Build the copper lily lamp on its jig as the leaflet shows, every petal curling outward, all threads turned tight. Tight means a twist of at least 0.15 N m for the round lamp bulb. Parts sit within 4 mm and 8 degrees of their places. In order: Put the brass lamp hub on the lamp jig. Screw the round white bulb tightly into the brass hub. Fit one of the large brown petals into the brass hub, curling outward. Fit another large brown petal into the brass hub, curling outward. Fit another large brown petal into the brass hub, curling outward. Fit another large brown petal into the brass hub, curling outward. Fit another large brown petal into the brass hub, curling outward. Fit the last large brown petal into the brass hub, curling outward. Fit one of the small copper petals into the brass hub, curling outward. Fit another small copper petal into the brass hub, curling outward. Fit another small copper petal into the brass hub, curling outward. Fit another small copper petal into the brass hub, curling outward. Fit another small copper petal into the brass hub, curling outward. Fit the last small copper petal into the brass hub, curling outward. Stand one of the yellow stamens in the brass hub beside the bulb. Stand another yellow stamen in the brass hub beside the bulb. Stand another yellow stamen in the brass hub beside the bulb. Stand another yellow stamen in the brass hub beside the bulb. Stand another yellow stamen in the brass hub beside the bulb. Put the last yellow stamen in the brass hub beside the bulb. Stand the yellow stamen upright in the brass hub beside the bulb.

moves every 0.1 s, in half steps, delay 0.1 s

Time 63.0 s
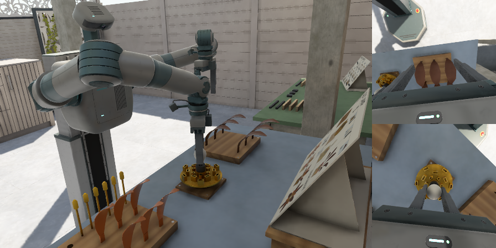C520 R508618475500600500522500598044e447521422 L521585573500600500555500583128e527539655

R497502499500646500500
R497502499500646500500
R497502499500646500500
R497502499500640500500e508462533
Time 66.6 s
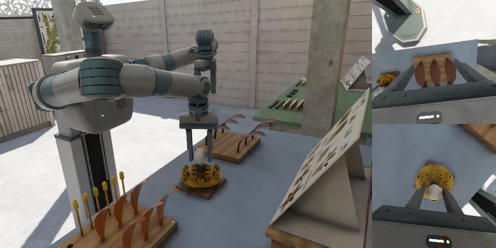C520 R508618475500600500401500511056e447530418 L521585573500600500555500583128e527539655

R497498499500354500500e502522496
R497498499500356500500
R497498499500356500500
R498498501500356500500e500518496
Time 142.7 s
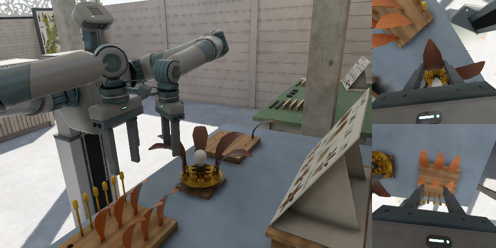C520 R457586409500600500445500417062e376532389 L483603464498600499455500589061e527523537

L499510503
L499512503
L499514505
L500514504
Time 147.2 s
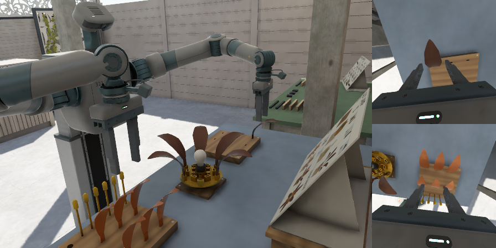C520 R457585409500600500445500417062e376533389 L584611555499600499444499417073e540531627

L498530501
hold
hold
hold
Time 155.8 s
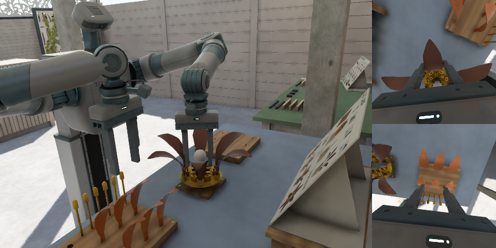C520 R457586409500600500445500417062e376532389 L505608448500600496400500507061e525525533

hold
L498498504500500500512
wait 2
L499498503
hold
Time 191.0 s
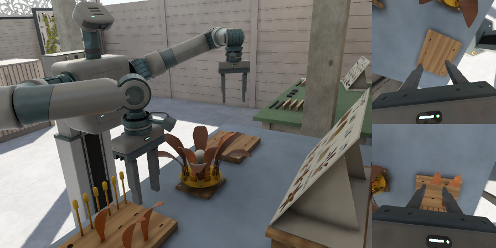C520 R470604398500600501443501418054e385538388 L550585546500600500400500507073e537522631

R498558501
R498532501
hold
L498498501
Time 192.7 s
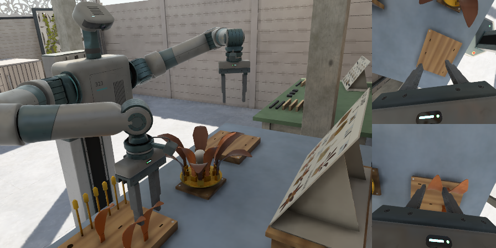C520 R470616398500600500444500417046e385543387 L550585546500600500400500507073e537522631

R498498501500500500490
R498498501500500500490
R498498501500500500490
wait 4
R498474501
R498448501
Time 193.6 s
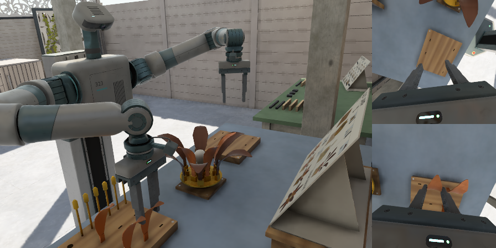C520 R470616398500600500444500417045e385544387 L550585546500600500400500507073e537522631

R499408503500504500500
R499382505500510500500e505444509
R501362513500524500500
R505354523500540500500
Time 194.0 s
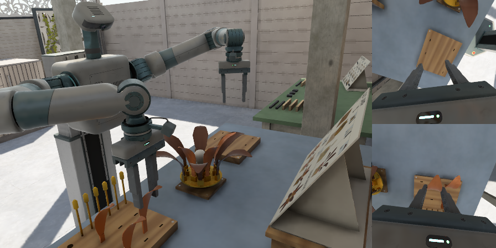C520 R470601398501600500441501419045e385539388 L550585546500600500400500507073e537522631

R507358535500558500500
R509366546498574501500
R512380558498584501500
R516392570500590500500e538428528
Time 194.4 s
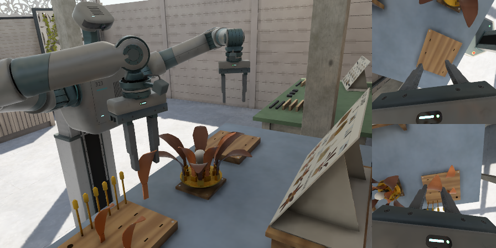C520 R471579404501600500418500443045e387527391 L550585546500600500400500507073e537522631

R520410584500592500500e542428531
R524424593500592500500e547430535
R525440604500592500500e551434537
R528454612500594500500e555438541
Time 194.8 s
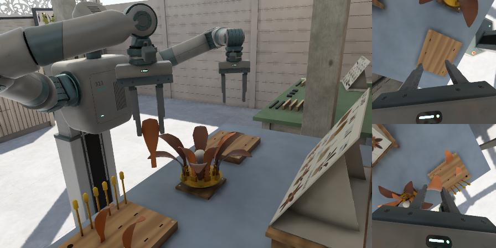C520 R475564417500600499400500491045e393516395 L550585546500600500400500507073e537522631

R530468615500594500500e557440545
R530476620500594500500
R530484620500594500500
R531488621500594500500
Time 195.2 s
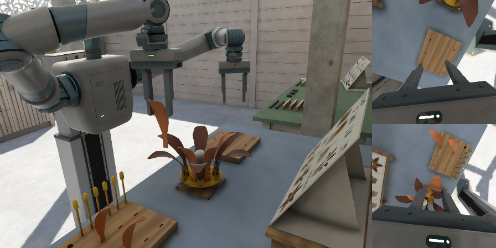C520 R480559436499600498410500543045e402505403 L550585546500600500400500507073e537522630

R530498620500594500500e561444559
R529508618500594500500e562446563
R527526614500594500500e561454562
R527546610500592500500e562466561
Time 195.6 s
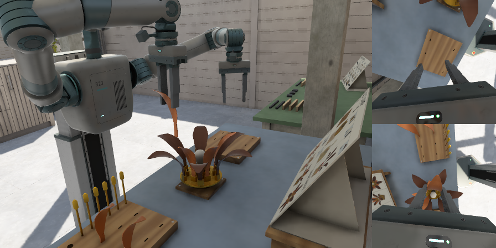C520 R486559455498600498444500583045e412495412 L550585546500600500400500507073e537522631

R522572599502588499500
R521596585502580499500
R515614563502566499500
R509622546502550499500
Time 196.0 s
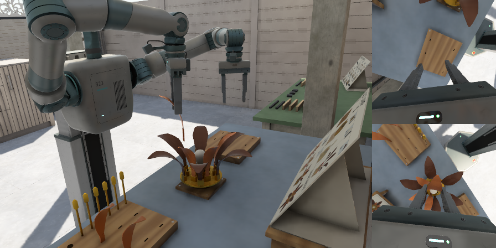C520 R490572471497600499489500599045e422491422 L550586547500600500400500507073e537522630

R504614526500532500500e547532509
R499598514e539532502
R499574505e528528500
R497552502501502497500
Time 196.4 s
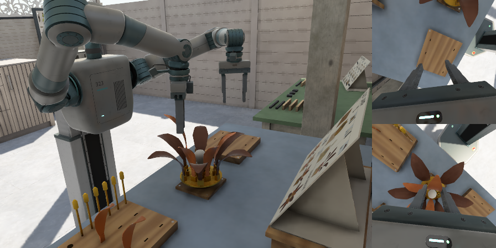C520 R492590476496600500507500600045e431495424 L550585546500600500400500507073e537522630

R496530500
hold
R496504500500500500500
hold
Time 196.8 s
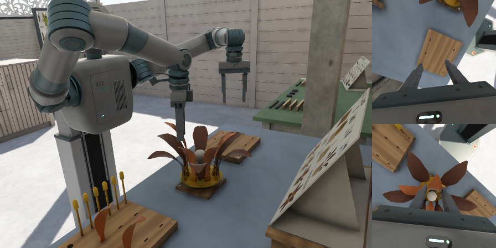C520 R491595476498600500507500600045e433498424 L550585546500600500400500507073e537522630

hold
R497498499
hold
hold
R495498496
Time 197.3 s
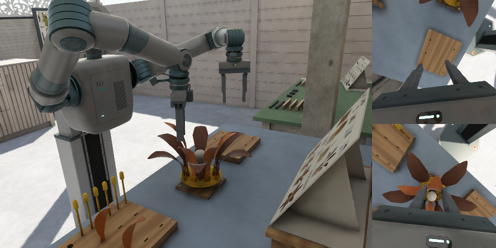C520 R491595476497600500507500600045e433498424 L550585546500600500400500507073e537522631

hold
hold
hold
hold
R497500499
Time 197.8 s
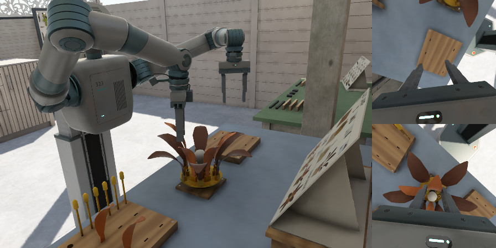C520 R491595476497600500507500600045e433498423 L550585546500600500400500507073e537522631

R497506499
R497510502
R497512502
R497512502
R497512499
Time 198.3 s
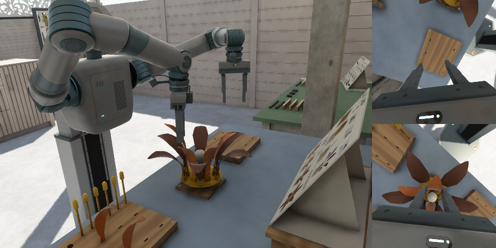C520 R491597476497600500507500600045e433499423 L550585546500600500400500507073e537522631

R497512499
R497512499
R497512499
R497512499
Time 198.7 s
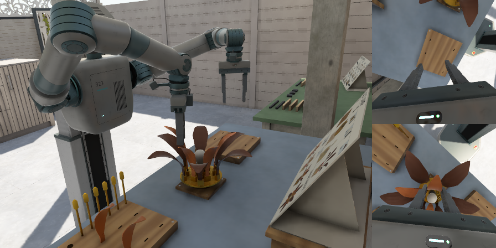C520 R491599476497600500507500600045e434500423 L550585546500600500400500507073e537522630

R497512499
R497512499
R497512499
R497512499
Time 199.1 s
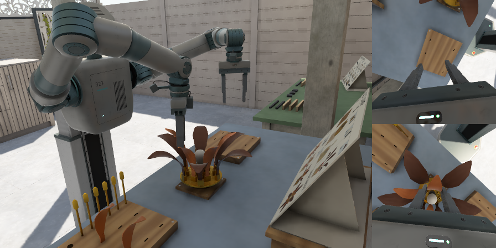C520 R491601476497600500507500600045e435501423 L550585546500600500400500507073e537522630

R497514499
R497512499
R497512499
R497510499
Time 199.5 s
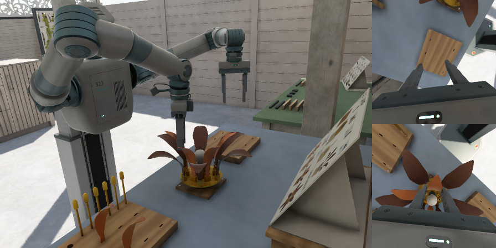C520 R491604476497600500507500600045e436502423 L550585546500600500400500507073e537522631

R497510499
hold
hold
hold
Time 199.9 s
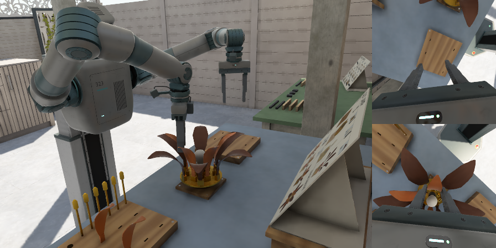C520 R491606476497600500507500600045e436503423 L550585546500600500400500507073e537522631

R496498500
hold
R497498499500500500510
R497498499500500500509
hold
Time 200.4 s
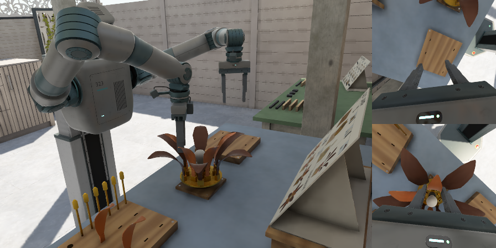C520 R491606476497600500507500600055e436503423 L550585546500600500400500507073e537522631

hold
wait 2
R497474499
R496444498
R492406491500492500500e465458500
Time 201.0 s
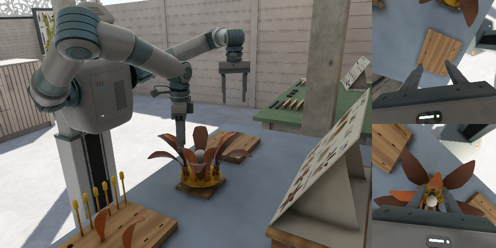C520 R491604476497600500507500600054e436503423 L550586546500600500400500507073e537522631

R484380482500482500500
R468376459500462500500
R451390434500442500500
R438420413500422500500
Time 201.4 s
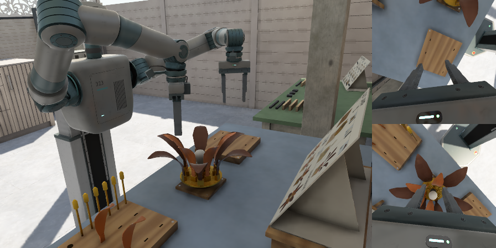C520 R489586472498600500494500600054e428496421 L550585547500600499400500507073e537522631

R432450403500410500500
R433476400500402500500e409544427
R433492400500398500500e411552430
R434504402500396500500e411558434
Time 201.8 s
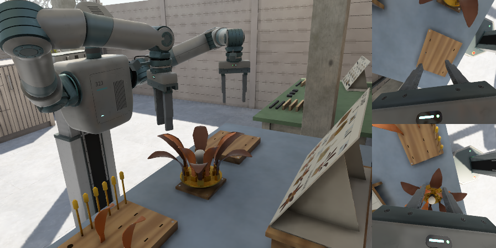C520 R479578456499600499447500585054e412499410 L550586546500600500400500507073e537522630

R432510403500396500500e411564437
R432514403500396500500e409566443
R433516400500396500500e409566450
R432516403500396500500
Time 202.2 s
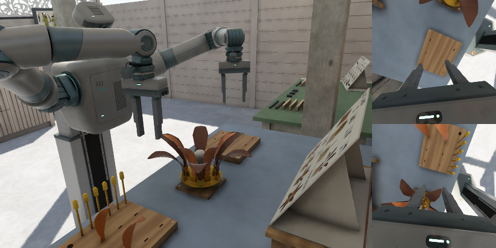C520 R468579441500600499409500541054e396509399 L550585546500600499400500507073e537522631

R434516402500396500500
R433518405498398501500
R433520405498398501500e413562476
R433526405498398501500e412554483
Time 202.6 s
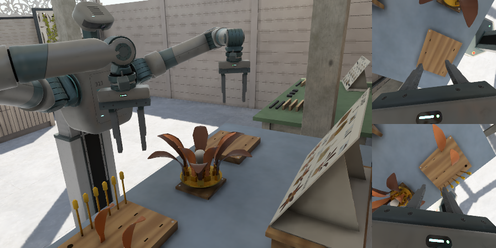C520 R457582425501600500401501484054e381520392 L550585546500600500400500507073e537522631

R433532405500398500500
R431548401498404501500
R432566403498414501500
R442592416498436501500
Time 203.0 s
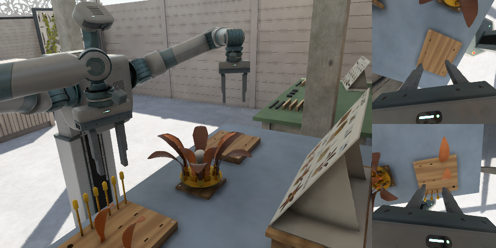C520 R447589409501600500425501434054e365530390 L550585546500600500400500507073e537522631

R455610436498458501500
R473612463498476501500e473546498
R485602483e492532498
R495580496
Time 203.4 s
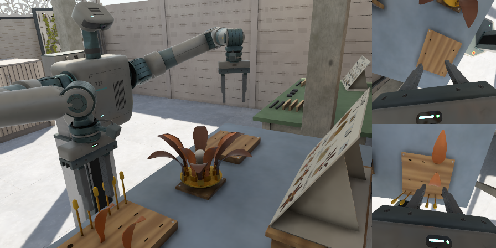C520 R440606398500600501444501417054e356540389 L549585546500600500400500507073e537522631

R498558501
R499532503
hold
hold
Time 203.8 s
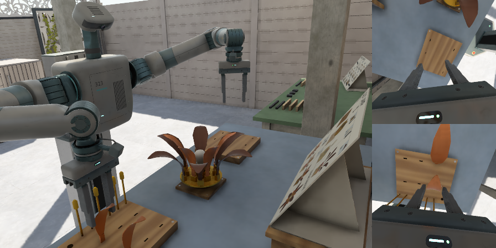C520 R440615398500600500444500417054e355543389 L550585546500600500400500507073e537522630

R498500501
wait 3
R499498503
R500498504
hold
R500498504
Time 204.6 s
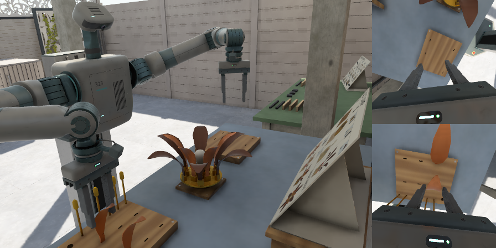C520 R440616398500600500444500417054e355544389 L550585546500600500400500507073e537522630

hold
hold
hold
R498498501500500500460
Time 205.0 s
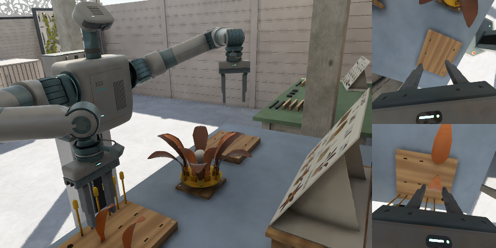C520 R440616398500600500444500417054e355543389 L550585546500600500400500507073e537522630

R498498501500500500460
R498498501500500500490
R498498501500500500490
R498498501500500500490
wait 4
R499472503
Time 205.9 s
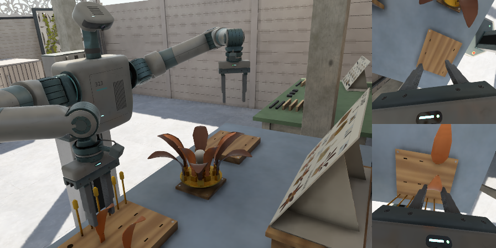C520 R440616398500600500444500417045e355544389 L550585546500600500400500507073e537522630

R499444503500502500500
R501402506500508500500
R504372511500516500500
R513356525500532500500e526440505
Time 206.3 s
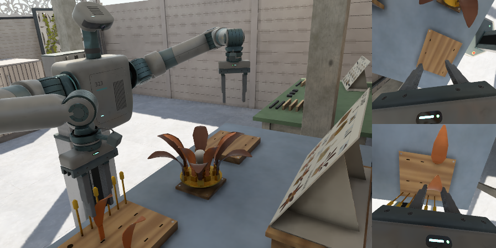C520 R440606399500600500442500418045e355542389 L550585546500600500400500507073e537522630

R523354538500552500500e541430506
R532366553500570500500e554426507
R540384567500586500500e565426510
R547408577500596500500e571426513
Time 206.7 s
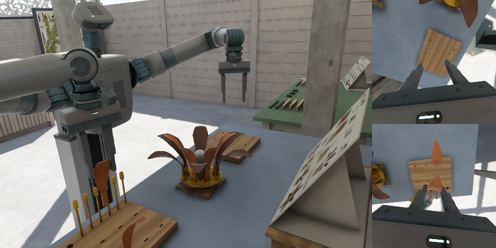C520 R444584405501600500421501439045e360532390 L550585546500600500400500507073e537522630

R551428581500602500500
R554446586500604500500
R557458590500606500500
R558468591502606499500e582434528
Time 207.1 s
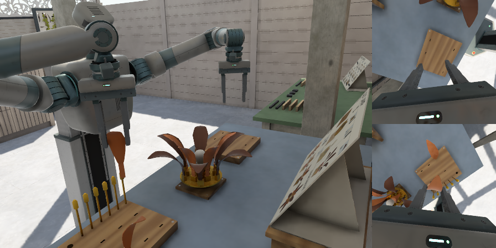C520 R453572418500600499400500491045e371520392 L550585546500600500400500507073e537522630

R559476593502606499500e583432534
R560480595499606498500e584432538
R560484595499608498500e585434544
R561484597499608498500e586434549
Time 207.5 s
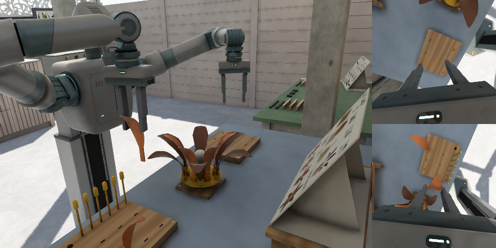C520 R463568433499600498413500549045e385509397 L550585546500600500400500507073e537522630

R560486595502608499500e584436554
R560484595502606499500e584434561
R560484595500606500500e581436568
R560484595499606498500e580436575
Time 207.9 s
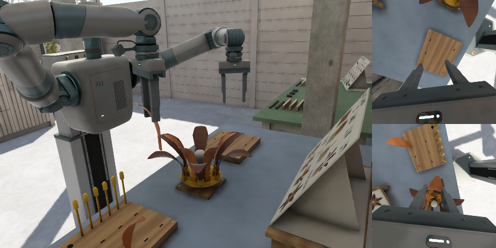C520 R473566448498600499457500590045e398497406 L550585546500600500400500507073e537522630

R560486595500606500500e577438582
R560488595500606500500
R560494595500606500500
R560504595500606500500
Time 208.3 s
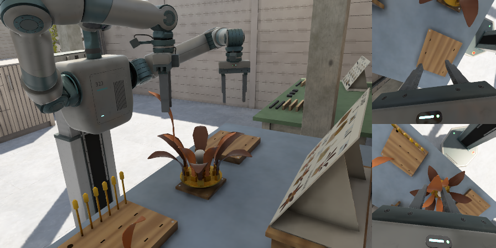C520 R483564464497600500515501599045e411486419 L550585546500600500400500507073e537522630

R561516597499606498500
R561538597501602497500e577468596
R559564593502594499500e580482594
R549592578502578499500
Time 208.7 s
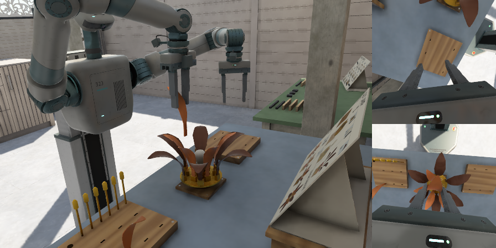C520 R494568480497600501568501574045e423479435 L550585546500600500400500507073e537522630

R538612559502562499500
R523614538501542497500
R511606522501524497500
R501582509
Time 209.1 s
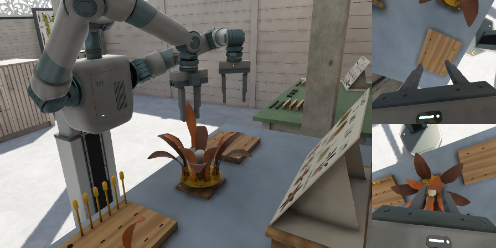C520 R501585489498600502588501547045e436480446 L550586546500600500400500507073e537522630

R498560504500504500500
R496534500
R497516499
hold
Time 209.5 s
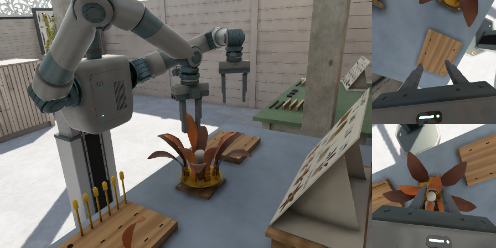C520 R501595490498600502590501544045e441484448 L550585546500600500400500507073e537522630

hold
R497498499
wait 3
R496498498
hold
hold
R496500498
